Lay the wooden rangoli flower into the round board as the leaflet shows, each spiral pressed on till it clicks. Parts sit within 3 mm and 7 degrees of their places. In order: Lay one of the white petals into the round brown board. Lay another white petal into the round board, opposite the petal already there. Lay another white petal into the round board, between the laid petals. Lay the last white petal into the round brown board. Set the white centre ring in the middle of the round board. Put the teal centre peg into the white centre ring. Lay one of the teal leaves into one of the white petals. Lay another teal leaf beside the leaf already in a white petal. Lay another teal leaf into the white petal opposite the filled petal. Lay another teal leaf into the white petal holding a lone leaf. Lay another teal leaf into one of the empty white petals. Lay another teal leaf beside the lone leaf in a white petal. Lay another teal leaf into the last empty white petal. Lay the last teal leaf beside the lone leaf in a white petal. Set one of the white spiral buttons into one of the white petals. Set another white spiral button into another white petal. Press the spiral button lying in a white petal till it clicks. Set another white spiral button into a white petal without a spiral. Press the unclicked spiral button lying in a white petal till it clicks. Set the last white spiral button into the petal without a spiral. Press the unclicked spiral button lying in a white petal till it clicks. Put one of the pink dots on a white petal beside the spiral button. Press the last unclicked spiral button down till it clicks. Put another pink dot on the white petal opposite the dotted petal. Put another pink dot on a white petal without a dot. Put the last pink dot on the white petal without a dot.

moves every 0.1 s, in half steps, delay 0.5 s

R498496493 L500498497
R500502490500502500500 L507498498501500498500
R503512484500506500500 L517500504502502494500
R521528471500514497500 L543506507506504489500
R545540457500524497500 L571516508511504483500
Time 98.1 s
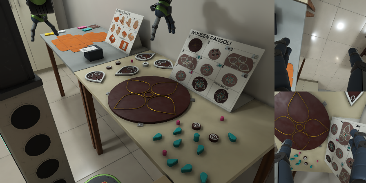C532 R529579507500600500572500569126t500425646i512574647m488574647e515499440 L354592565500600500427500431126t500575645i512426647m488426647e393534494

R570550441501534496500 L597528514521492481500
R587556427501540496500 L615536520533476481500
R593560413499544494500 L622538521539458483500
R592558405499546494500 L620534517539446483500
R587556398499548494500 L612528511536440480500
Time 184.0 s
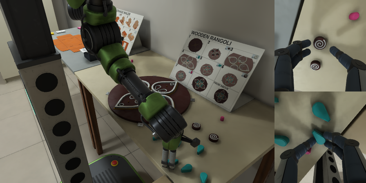C532 R524646369500600500466500406016t500482646i512515647m488516647e470550411 L461640582500600500582500443042t500530645i512471647m488471647e430547516

R562434558500450500500
R576462586500444500500
R572484614502442501500
R556496630503444499500
R532500639503448499500
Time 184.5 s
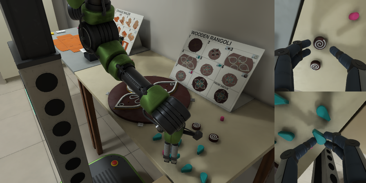C532 R526638370500600500472500404015t500484645i512516647m488516647e469549413 L461640582500600500582500443042t500530645i512471647m488471647e430547516

R511500644503450499500
R494500646503452499500
R482500646504450500500
R470500644504450500500
R457500639504448500500
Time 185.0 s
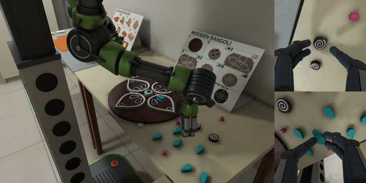C532 R540631392500600499514499401015t500483645i512516647m488516647e464550400 L461640582500600500582500443042t500530645i512471647m488471647e430547516

R440502631504448500500
R423502624504446500500
R411504610503444502500
R405510596502444501500
R421526568502454501500
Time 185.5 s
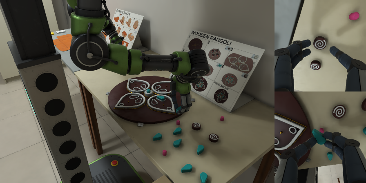C532 R538631424500600499550499413015t500483645i512516647m488516647e466551388 L461640582500600500582500443042t500530645i512471647m488471647e430547516

R446536543503468502500
R471530518503482502500
R488516505
hold
hold
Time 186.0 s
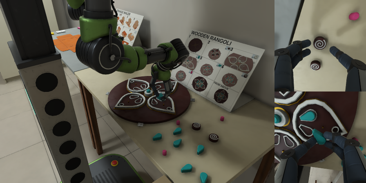C532 R520632450501600499581499441015t500483645i512516647m488516647e474552382 L461640582500600500582500443042t500530645i512471647m488471647e430547516

hold
R498508499501496498500
R498516499499494497500
R500522500500492496500
R498522499499494497500
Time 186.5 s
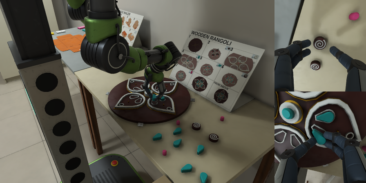C532 R515637454500600500587500451015t500483645i512516647m488516647e478552383 L461640582500600500582500443042t500530645i512471647m488471647e430547516

R498520499
R499516497
R501510498
R499506497
hold
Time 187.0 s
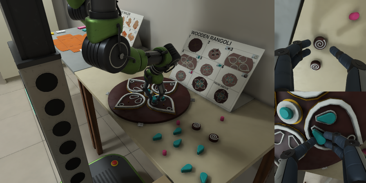C532 R515640454502600500589498454015t500483645i512516647m488516647e478552384 L461640582500600500582500443042t500530645i512471647m488471647e430547516

hold
Rt500503499i500496499
Rt500501500i500499500m500499500
Rt500499500i500501500m500501500
Rt500498500i500503500m500503500
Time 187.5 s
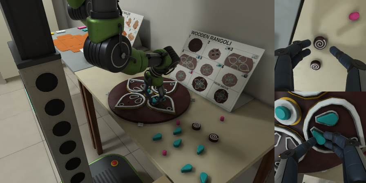C532 R515642454502600500589498455015t500483645i512516647m488516647e479552384 L461640582500600500582500443042t500530645i512471647m488471647e430547516

Rt500497500i500504500m500504500
hold
Rt500496500i500504500m500504500
Ri500502500m500502500
R499498497t500495500m500501500
R499480497t500495501
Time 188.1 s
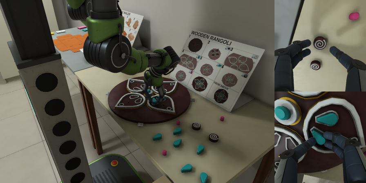C532 R515642454502600500589498455016t500482645i512516646m488516646e479552384 L461640582500600500582500443042t500530645i512471647m488471647e430547516

R502460492500494500500t500495501
R519450462501470498500t500498501
R537450429500444500500t500501500
R551466405500424500500
R555482398499414497500
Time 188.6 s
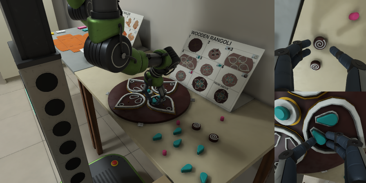C532 R515642454502600500589498455022t500481644i512520646m488520646e479552385 L461640582500600500582500443042t500530645i512471647m488471647e430547516

R552494399501414489500t500501500
R548498403504414481500
R544498410502412480500
R540500412497410485500
R542500416491408492500
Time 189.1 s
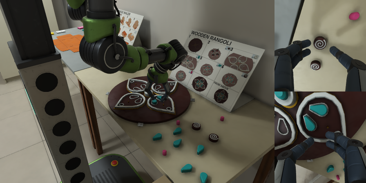C532 R519634447502600501597498475025t500477645i512520646m488520646e476552384 L461640582500600500582500443042t500530645i512471647m488471647e430547516

R544500417486408501500
R547500416481410510500
R549500413481412514500
R551500405485408510500
R553500397491404504500
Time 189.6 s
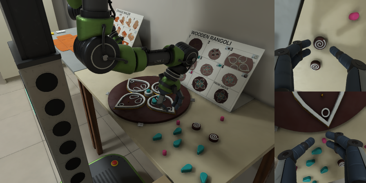C532 R532632424510599508588487546024t500479645i512520646m488520646e471551383 L461640582500600500582500443042t500530645i512471647m488471647e430547516

R555506389494402499500
R555512389495406497500
R545526408495424497500
R531538437495444497500
R516532468497468498500
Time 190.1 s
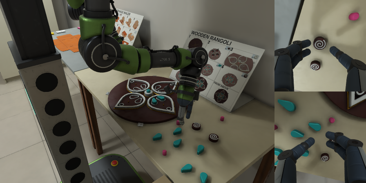C532 R542633405500600503538497592024t500479645i512520646m488520646e473552387 L461640582500600500582500443042t500530645i512471647m488471647e430547516

hold
R501504494
hold
R499500497
R498502499t500498500i500502500m500502500
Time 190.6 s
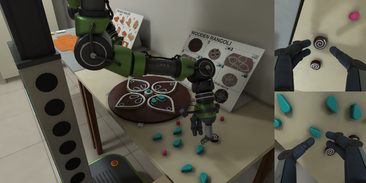C532 R553637385499600501476499597024t500479645i512520646m488520646e469551390 L461640582500600500582500443042t500530645i512471647m488471647e430547516

R498510499501498498500
R498520499501496498500
R498526499
R499526497
R499524497
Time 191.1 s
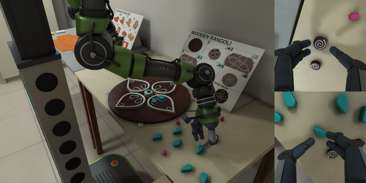C532 R554639383499600500470500595024t500479645i512520646m488520646e469551390 L461640582500600500582500443042t500530645i512471647m488471647e430547516

R499522497
R501516498
R498510499
hold
R498502499
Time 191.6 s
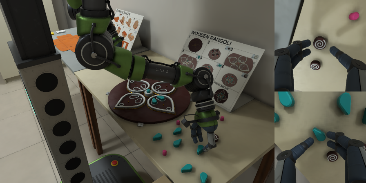C532 R553643383500600500469500595028t500477645i512522646m488522646e470552390 L461640582500600500582500443042t500530645i512471647m488471647e430547516

hold
hold
hold
Rt500504500i500495500m500495500
hold
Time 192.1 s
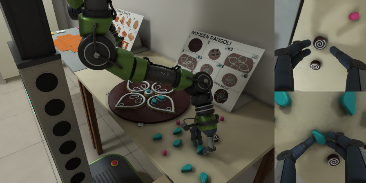C532 R554646383500600500469500595028t500477645i512522646m488522646e471552391 L461640582500600500582500443042t500530645i512471647m488471647e430547516

Rt500504500
Rt500504500i500495500m500495500
Rt500504500i500495500m500495500
Rt500504500i500495500
Rt500501500i500499500m500499500
Rt500504498i500497498m500498498
R499488497
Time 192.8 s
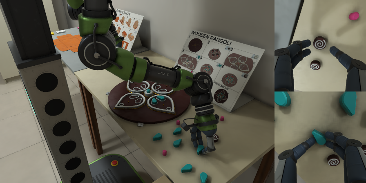C532 R554646383500600500469500595021t500480645i512518647m488519646e471552391 L461640582500600500582500443042t500530645i512471647m488471647e430547516

R498468499500498500500t500506498i500495498m500496498
R492442514500496500500m500496499
R479422541500490500500t500505499
R464424576500486500500
R451448608500480500500
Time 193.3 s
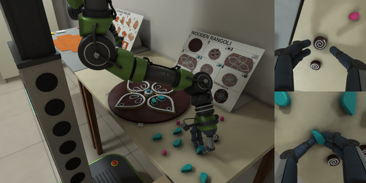C532 R553646383500600500469500595016t500482645i512516647m488516646e471552391 L461640582500600500582500443042t500530645i512471647m488471647e430547516

R441474630502478501500
R436492638502474501500
R437498641502474501500
R435500640502472501500
R435500640503472502500
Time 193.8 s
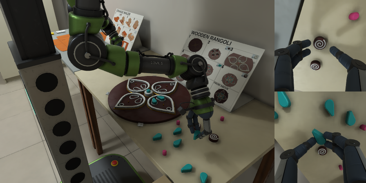C532 R550633392501600499463501593015t500483645i512515646m488515646e464550387 L461640582500600500582500443042t500530645i512471647m488471647e430547516

R435500640503470502500
R434500642503470502500
R434500642501470503500
R434500642501470503500
R436500643501472503500
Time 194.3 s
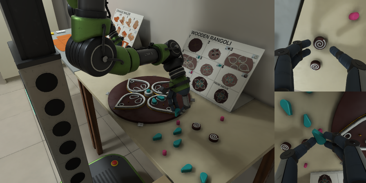C532 R537631420501600499447502585015t500483645i512515646m488515646e470550376 L461640582500600500582500443042t500530645i512471647m488471647e430547516

R436500643502472501500
R434500642502474501500
R435502640502474501500
R437506637503478504500
R446516617503482504500
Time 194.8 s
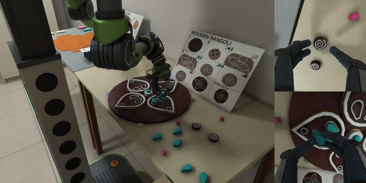C532 R523631451501600499429502571015t500483645i512515646m488515646e483553385 L461640582500600500582500443042t500530645i512471647m488471647e430547516

R459528585502486501500
R474530550
R488520521502496501500
hold
hold
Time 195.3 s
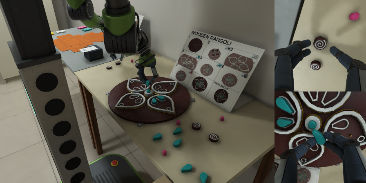C532 R509632483501600500416501555015t500483645i512515646m488515646e487551410 L461640582500600500582500443042t500530645i512471647m488471647e430547516

hold
hold
R500506500500494500500
R498514499498490499500
R498520499499490497500
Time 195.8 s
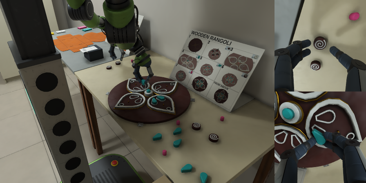C532 R504637495500600500413500550015t500483645i512515646m488515646e486548424 L461640582500600500582500443042t500530645i512471647m488471647e430547515

R499522497499494497500
R499518497
R499514497500498500500
R498510499
R498506499
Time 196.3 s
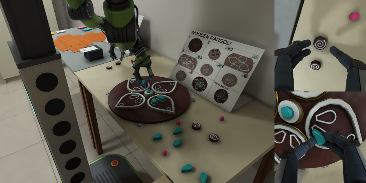C532 R504638495501600500411501546015t500483645i512515646m488515646e486547424 L461640582500600500582500443042t500530645i512471647m488471647e430547516

R499504497
hold
hold
R500500496
R500494496
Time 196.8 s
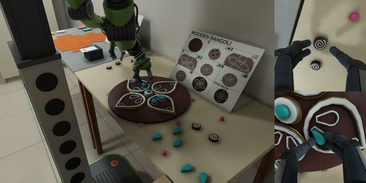C532 R504642495501600499410501544015t500483645i512515646m488515646e486547426 L461640582500600500582500443042t500530645i512471647m488471647e430547515

R500490496
R499486497
R499488497
hold
hold
hold
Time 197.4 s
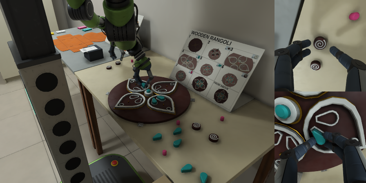C532 R504642495501600499410501544015t500483645i512515646m488515646e486547426 L461640582500600500582500443042t500530645i512471647m488471647e430547516

R499500497504498500500
R500500496508498502500
R499500493509496500500
R501500494
R500504496504498500500
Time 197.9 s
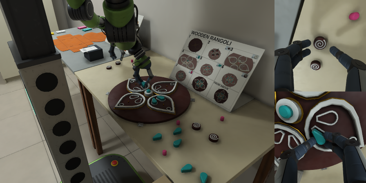C532 R504640495501600499410501544015t500483645i512515646m488515646e486547425 L461640582500600500582500443042t500530645i512471647m488471647e430547515

R499508497
R499508497t500506498i500496499m500497500
hold
R499502497
hold
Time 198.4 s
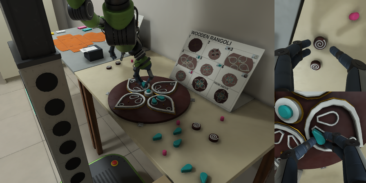C532 R504640494501600504409499542015t500483645i512515646m488515646e486548421 L461640582500600500582500443042t500530645i512471647m488471647e430547515

hold
hold
Rt500502499i500498499m500498499
Rt500499500i500499500m500499500
Rt500498500i500502500m500502500
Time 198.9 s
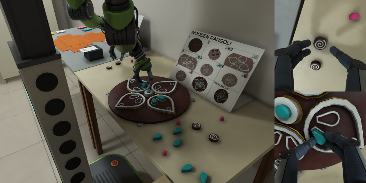C532 R504642495501600505409499542015t500484645i512516647m488516647e486548421 L461640582500600500582500443042t500530645i512471647m488471647e430547516

Rt500497500i500503500m500503500
Rt500497500i500504500m500504500
hold
Rt500497500
hold
R501488498
R499468497
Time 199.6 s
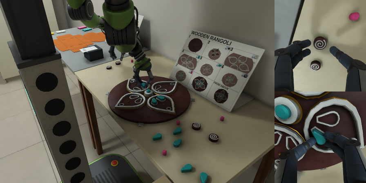C532 R504642495500600504409499542019t500481645i512517647m488517647e486548421 L461640582500600500582500443042t500530645i512471647m488471647e430547516

R502454476500506500500m500501500
R507450435500516500500t500500501
R513462390497526501500
R517478363497536501500m500500499
R520490350497542501500m500499499
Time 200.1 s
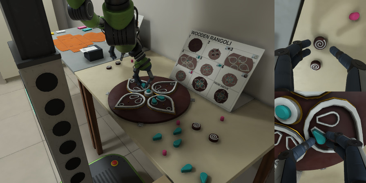C532 R503642495500600505409499542023t500480645i512520647m488520647e486548421 L461640582500600500582500443042t500530645i512471647m488471647e430547516

R522496347497546501500
R522498347497548501500
R521500349497548501500
R519500348497550501500
R519500348497550501500
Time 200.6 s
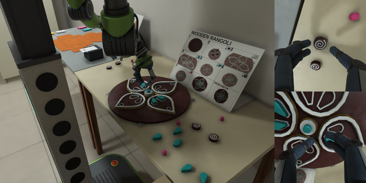C532 R506633479501600504416499554025t500478646i512520647m488521647e486552404 L461640582500600500582500443042t500530645i512471647m488471647e430547515

R521500349497550501500
R521500349497548501500
R520504350497544501500
R519510352497540501500
R515520375498534499500
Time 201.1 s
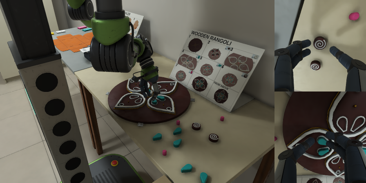C532 R510632446501600502441499581024t500478646i512520647m488520646e482552378 L461640582500600500582500443042t500530645i512471647m488471647e430547516

R510534409498524499500
R505536446497514498500
R503524474
R503510490498502499500
hold
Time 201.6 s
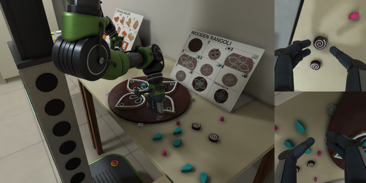C532 R515633412499600501474499596024t500478646i512520647m488520646e465546363 L461640582500600500582500443042t500530645i512471647m488471647e430547516

hold
hold
R498510499501498498500t500498500i500502500m500502500
R497520501501494498500
R497526501
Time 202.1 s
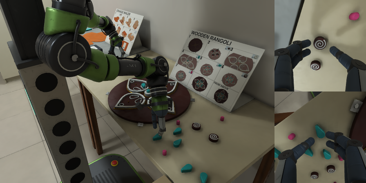C532 R517639400500600500485500599024t500478646i512520647m488520646e456544366 L461640582500600500582500443042t500530645i512471647m488471647e430547516

R498528499500496500500
R499526497
R499522497500498500500
R498516499
hold
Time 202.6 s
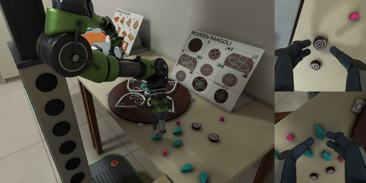C532 R517640400500600500484500599027t500477646i512521647m488521647e457545366 L461640582500600500582500443042t500530645i512471647m488471647e430547516

R498504499
hold
hold
hold
Rt500506500i500494500m500495500
